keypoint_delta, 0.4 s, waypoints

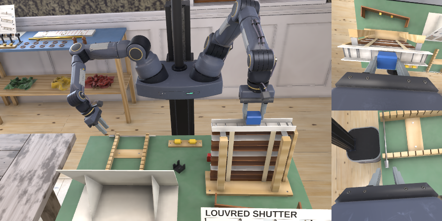R -382 955 1170, 47 88 -3, -6 0 -100, 34. L 275 665 847, 0 100 0, -100 0 7, 50. Base. Camera 1019, -4 59 81, 100 7 0

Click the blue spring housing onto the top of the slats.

R500500500 L500509500512500501492500503 B500500500
